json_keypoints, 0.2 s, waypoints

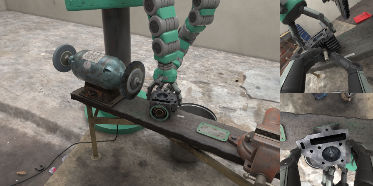R 652 47 511, 2 2 -100, -67 -75 -2, 121, tips 0 -71 146, 12 66 147, -12 70 147. L 569 87 487, 80 -53 -26, -57 -55 -61, 21, tips 0 20 145, 12 -18 146, -12 -19 147. Camera 1404 -303 1059, -81 26 -53, 31 95 0
{"right": {"points": [649.8, 45.4, 631.0, 699.0, 100.1, 512.8, 604.9, -5.3, 509.3], "thumb": [0.0, -70.6, 146.1], "index": [11.5, 66.2, 147.4], "middle": [-11.5, 69.5, 146.5]}, "left": {"points": [472.8, 150.9, 518.2, 557.6, 75.6, 474.0, 580.8, 98.0, 499.1], "thumb": [0.0, 19.7, 145.3], "index": [11.5, -17.9, 146.3], "middle": [-11.5, -18.5, 146.9]}}

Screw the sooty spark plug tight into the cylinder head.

{"right": {"points": [648.8, 44.7, 632.5, 693.2, 94.2, 514.3, 609.2, -0.1, 510.8], "thumb": [0.0, -42.9, 151.1], "index": [11.5, 43.9, 150.5], "middle": [-11.5, 47.0, 150.6]}, "left": {"points": [474.5, 153.2, 518.4, 559.3, 72.7, 484.5, 583.1, 105.5, 490.7], "thumb": [0.0, 20.0, 145.7], "index": [11.5, -18.2, 146.4], "middle": [-11.5, -18.8, 147.0]}}
